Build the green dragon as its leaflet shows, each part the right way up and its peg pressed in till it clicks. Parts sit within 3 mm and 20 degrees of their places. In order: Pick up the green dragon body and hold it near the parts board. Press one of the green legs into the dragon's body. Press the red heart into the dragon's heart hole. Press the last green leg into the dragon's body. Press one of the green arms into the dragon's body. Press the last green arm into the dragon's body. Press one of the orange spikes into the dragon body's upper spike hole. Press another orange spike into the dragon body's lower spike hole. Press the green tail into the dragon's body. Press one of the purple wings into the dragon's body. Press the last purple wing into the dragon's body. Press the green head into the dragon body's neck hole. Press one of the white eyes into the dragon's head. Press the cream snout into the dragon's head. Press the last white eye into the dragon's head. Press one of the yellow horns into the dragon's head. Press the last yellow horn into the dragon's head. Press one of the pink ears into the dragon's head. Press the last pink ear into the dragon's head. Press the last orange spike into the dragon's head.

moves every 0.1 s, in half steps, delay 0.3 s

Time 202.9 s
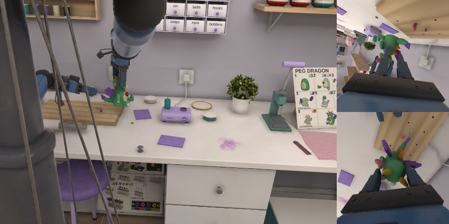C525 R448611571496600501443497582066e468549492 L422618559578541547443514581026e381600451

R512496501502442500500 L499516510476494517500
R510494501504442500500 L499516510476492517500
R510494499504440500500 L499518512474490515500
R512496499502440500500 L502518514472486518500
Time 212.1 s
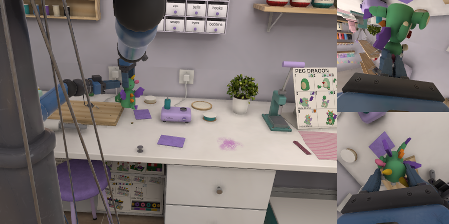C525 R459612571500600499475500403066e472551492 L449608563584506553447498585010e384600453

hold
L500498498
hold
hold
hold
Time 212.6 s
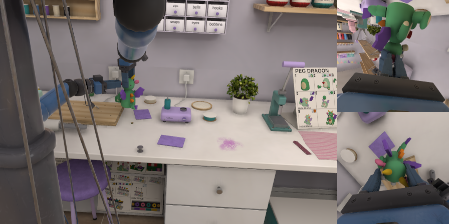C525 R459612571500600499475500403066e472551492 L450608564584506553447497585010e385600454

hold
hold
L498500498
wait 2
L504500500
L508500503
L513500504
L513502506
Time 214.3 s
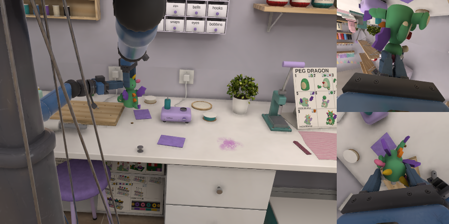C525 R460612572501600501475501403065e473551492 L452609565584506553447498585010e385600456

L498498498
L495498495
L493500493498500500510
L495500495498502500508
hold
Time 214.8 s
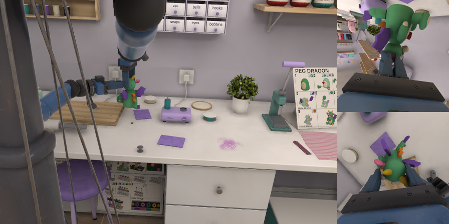C525 R460612571501600500475500403065e472551492 L451609565584506554447498584010e385600455

hold
hold
hold
L498496498
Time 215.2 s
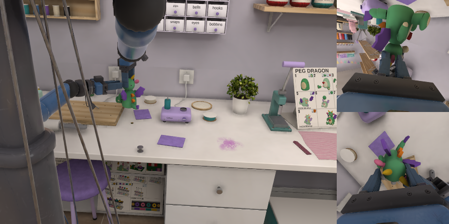C525 R459612571500600499475499403065e472551492 L451610564585507553447498585020e385600455

L491496493
L484496488
R500496498500502500500 L470494482500500502500
R498494498500506500500 L455492477499500504500
R494494497500516500500 L435502480493498509500
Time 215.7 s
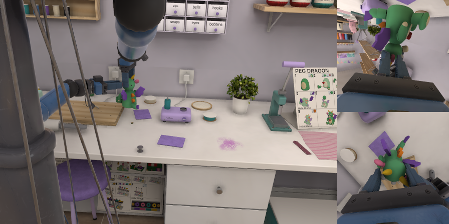C525 R459612571500600499475499403065e472551492 L450609564585507553447498585018e385600454

R489494495500528500500 L420514488486498516508
R485494494500542500500 L407528499477498525500
R483492494498554500500 L396538509470496532500
R481492494498558500500 L388544510462490535500
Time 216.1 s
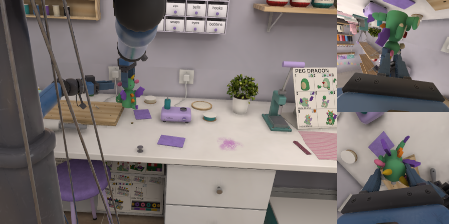C525 R459612571500600499469499405065e472551492 L440609560584512553447498585018e383601449

R481492494498560498500 L386544508456486538500
R481492490498560498500 L384542506454480536500
R481490492498558500500 L380540505452472534500
R481492492498560500500 L377540503450466534500
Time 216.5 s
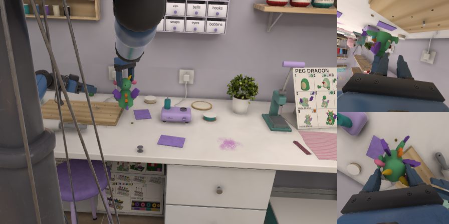C525 R455611570499600498436498423065e470551492 L418617560576541550443505582026e381600451

R481492492498560498500 L377538499452460536500
R481494492498560498500 L375538497454452536500
R481492494500558498500 L374538495456448536500
R483492494500556498500 L380538495462446533500
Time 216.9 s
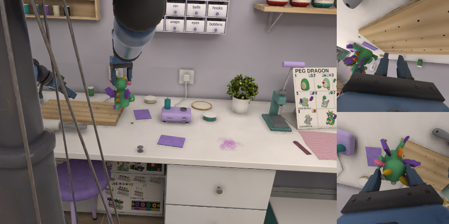C525 R451611568499600497408498460065e468551492 L391626562552575542426515565026e377599460

R485492492498550498500 L394536493469448530500
R487494494498536500500 L423528493479460523500
R492494497500522500500 L451518496488474514500
R498494498500512500500 L476508499495486507500
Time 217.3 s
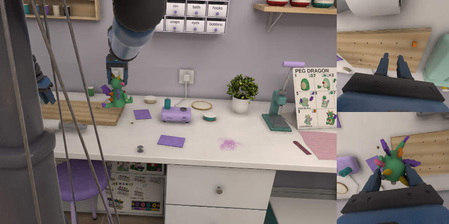C525 R447610567499600497400499504065e466551491 L364635561517595527404509528026e374596469

hold
hold
hold
L500500498
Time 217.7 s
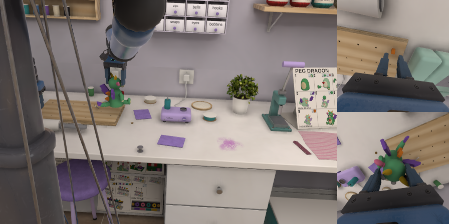C525 R445610566499600496403500524065e465550491 L352640560501598518400500506026e372594473

hold
hold
hold
L502500498
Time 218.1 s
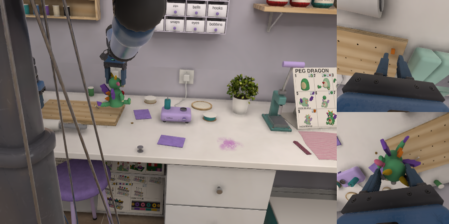C525 R445610566499600496403500524065e465550491 L352640560501598518400500506026e373594473

hold
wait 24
L500506500
L500514500
R500496498 L500524498
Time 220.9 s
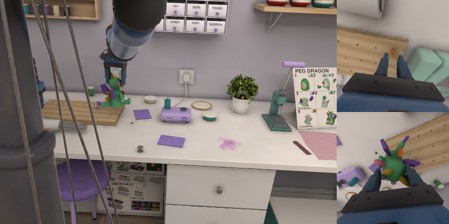C525 R445610566499600496403500524065e465550491 L352640560501598518400500506026e373594473

L502532498498502500500
L500528500
L500518500500500500474
L500508498
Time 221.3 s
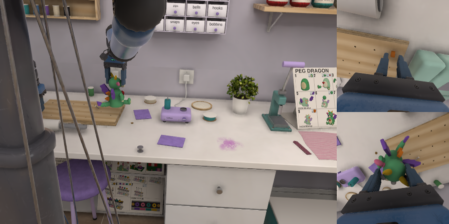C525 R445610566499600496403500524065e465550491 L352645560501598518400500506026e373595473

hold
hold
hold
hold
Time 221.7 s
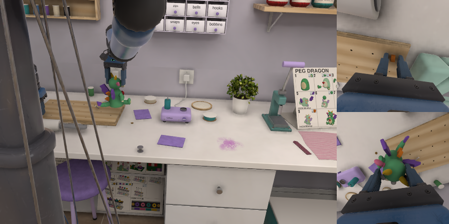C525 R445610566499600496403500524065e465551491 L352648560501599517400500506026e373594473

hold
L500492498
L500484498
L502472500
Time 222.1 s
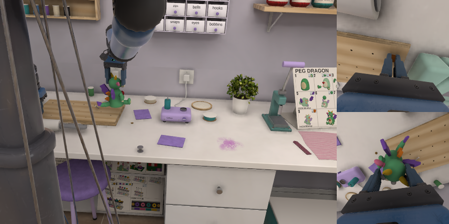C525 R445610566499600496403500524065e465551491 L352648560501599517400500506011e373594473

L504464500502502498500
L520460500507510491500
L542460501512522484500
L571462503521534473500
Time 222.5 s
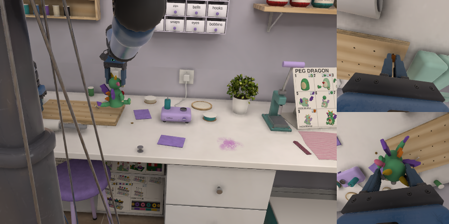C525 R445610566499600496403500524065e465551491 L353644560501598517400500507011e373594473

L593464505532544464500
L605464503541548459500
L611460500545546458500
L611456498549540458500
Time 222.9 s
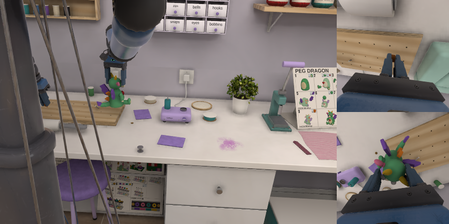C525 R445610566499600496403500524065e465550491 L365636561521594527405513527011e373596470

L608452497551534457500
L606450493553528457500
L603450489553522457500
L601448487551514457500
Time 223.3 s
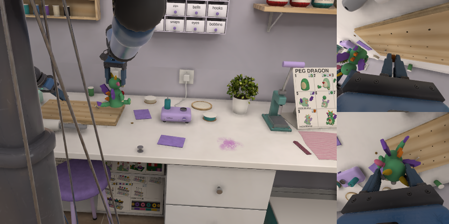C525 R445610566499600496403500524065e465550491 L388627561558569543425524562011e376598461

L599446486549510460500
L591448487546506464500
L585454489542502467500
L570468497531502476500
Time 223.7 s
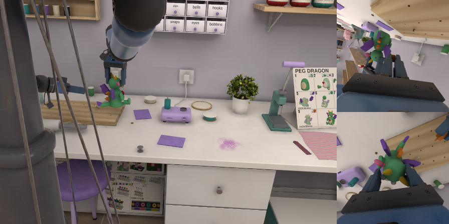C525 R445610566499600496403500524065e465550491 L411616559580528552442516580011e379600451

L555484503519500488500
L535494508507500495500
L519498506502500498500
L508500503
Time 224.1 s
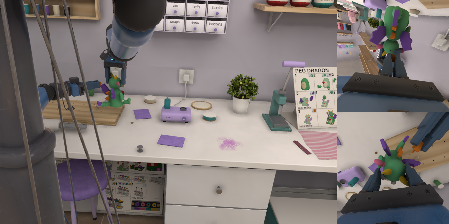C525 R445610566499600496403500524065e465550491 L428607558584497554447505584011e381601446

hold
L500498498
hold
hold
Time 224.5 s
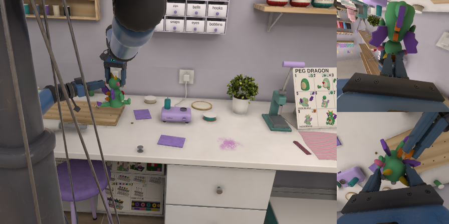C525 R445610566499600496403500524065e465551491 L432607559584494554446504584011e382601448

hold
L500498500
L500496500
hold
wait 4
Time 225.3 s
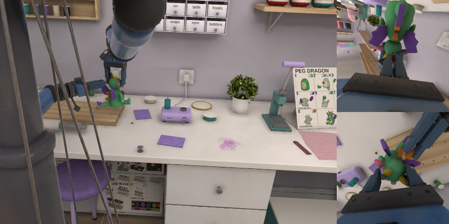C525 R445610566499600496403500524065e465551491 L432607559584494554447504584011e382601448

hold
L504500500
L508502501
L510502503
L510502503
L508502503
L508500503
hold
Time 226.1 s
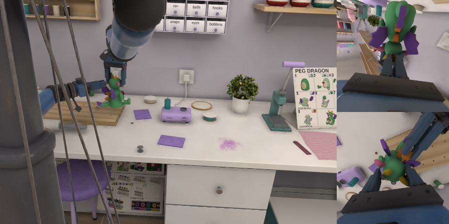C525 R445610566499600496403500524065e465551491 L434607560584494554447504584011e382601449

hold
hold
hold
hold
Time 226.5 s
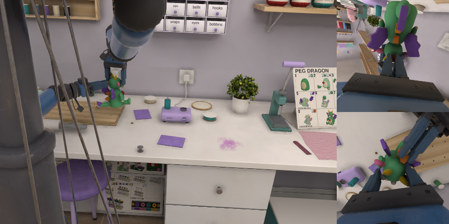C525 R445610566499600496403500524065e465551491 L435608561584494554446504584011e382601450

hold
L504500501
L508500503
L511500505
L513500508
L515500508
L515500508
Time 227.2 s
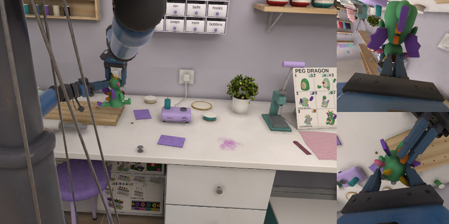C525 R445610566499600496403500524065e465551491 L436608561584494554446504584011e382601450

L513500508
hold
L511500505498500500500
hold
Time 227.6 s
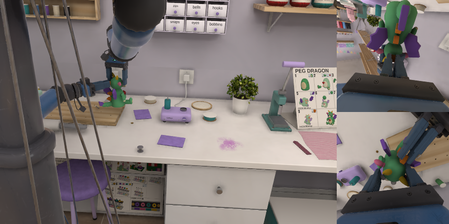C525 R446610567500600497403501525065e466550491 L437608562584494554447504584011e382600451

hold
L504498501
L498498498
L496496497498498502500
L494498497498498502510
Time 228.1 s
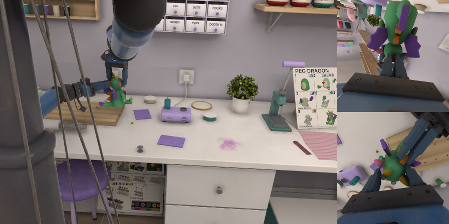C525 R446610567500600497403501525065e466550491 L437608562584494553447504585011e383600451

L496498497500500502507
hold
hold
L498498498
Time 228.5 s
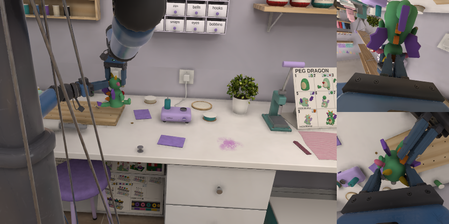C525 R445610566499600496403500524065e465550491 L436608561584495554446504584011e382601450

L491496495
L482496488
L467492478
R498494496 L454486467500500500540
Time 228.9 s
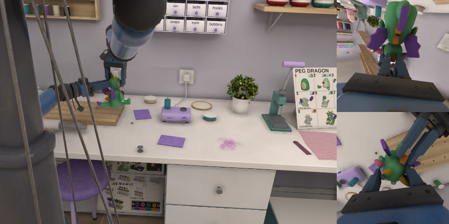C525 R445610566499600496403500524065e465551491 L435608561584495554446504584018e382601450

R491494491500502500500 L443472461500500500540
R484496486500506500500 L438458455500500498540
R479504480502508502500 L442450455500500498540
R475514479504510503500 L451452460500500500540
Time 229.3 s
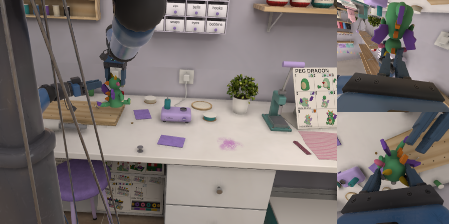C525 R444610566499600496403500524065e465551491 L427606556584496554446504584018e382601445

R479528480504508501500 L467464474502500500540
R486534486504506501500 L482478486502500500539
R493536491504504501500 L491490495
R496532497502502500500 L498498498
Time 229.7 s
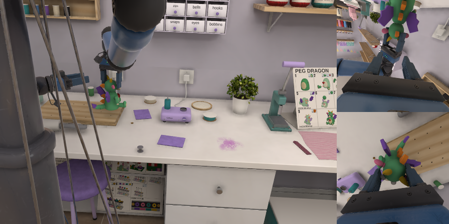C525 R440613562497600498405498530065e464557487 L415596547584496554446505584058e382601437

R498524498 L500498498
R500512498
R500506498 L500498498
R500500500
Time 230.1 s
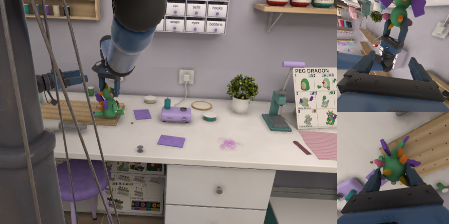C525 R438621560497600500405497533065e463562484 L413594546584495554446504584094e383601436

hold
hold
hold
hold
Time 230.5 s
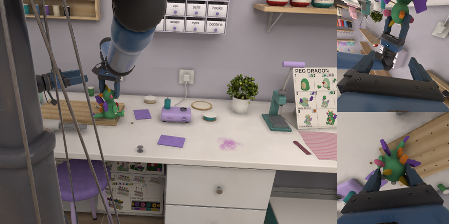C525 R438623560497600500405497533065e463561484 L413594546584495554446504584094e383601436

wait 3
R500502500500498500500
R500506500500496500500
R500508500500494502500
R500508500500492502500
R500504498500494500500
R500500498
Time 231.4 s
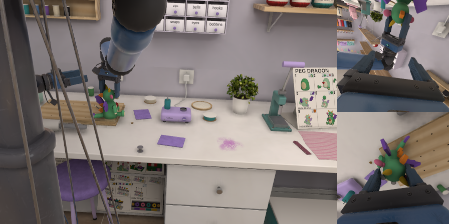C525 R438623560497600500405497531065e463561484 L413594545584495554446504584094e383601436

hold
hold
hold
hold
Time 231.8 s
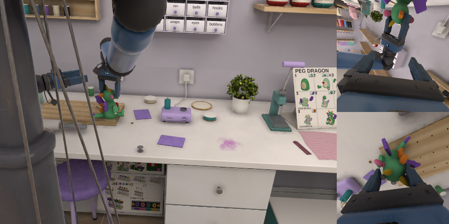C525 R438623560497600500404497527065e464561484 L413594546584495554446504584094e383601436

hold
hold
R500498500500500500520
hold
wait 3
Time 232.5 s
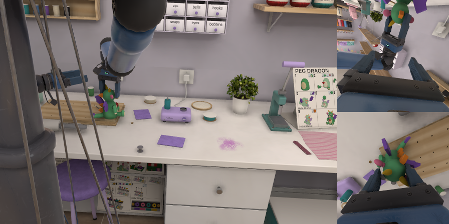C525 R438623560497600500404497527065e464561484 L413594546584495554446504584094e383601436

R500500498
R500496498
R500490500
R502478500
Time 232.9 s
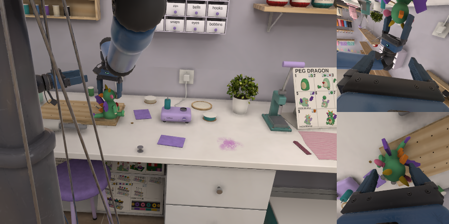C525 R438623560497600500404497527085e464561484 L413594546584495554446504584094e383601436

R502464500
R502454500500498502500
R502446502500492504500
R511448505501490506509
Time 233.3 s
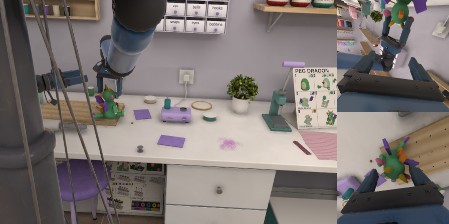C525 R438619560497600500404497527085e464562483 L413594546584495554446504584094e383601436

R524456511503490508500
R538466517503494508500
R553478518503500506500
R552486516504502501500
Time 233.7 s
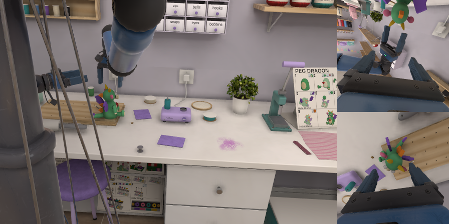C525 R440608561493600501403493522085e465561484 L413594546584495554446504584094e383601436

R538494511504504500500
R523496507
hold
hold
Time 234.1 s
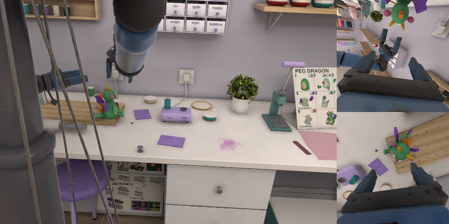C525 R450604565490599504403489521094e471562485 L414594546584495554446504584094e383601436

hold
hold
hold
hold
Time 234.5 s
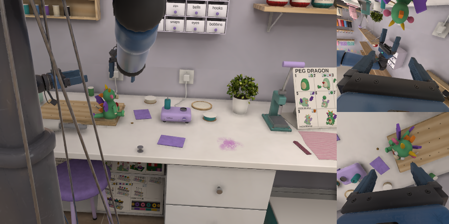C525 R452604565490599505403489522094e472562486 L413594546584495554446504584094e383601436

hold
hold
hold
hold
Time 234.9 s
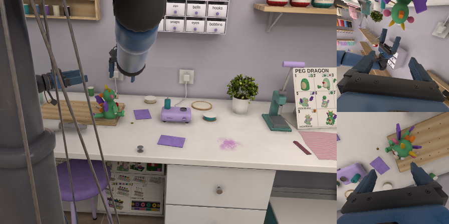C525 R452604565490599505403489522094e472562486 L413594546584495554446504584094e383601436

hold
hold
hold
hold
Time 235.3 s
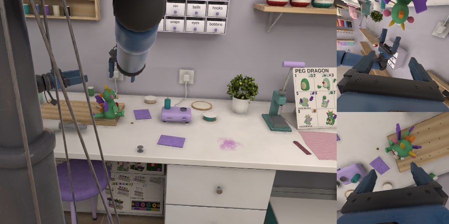C525 R452604565490599505403489522094e472562486 L413594546584495554446504584094e383601436

done
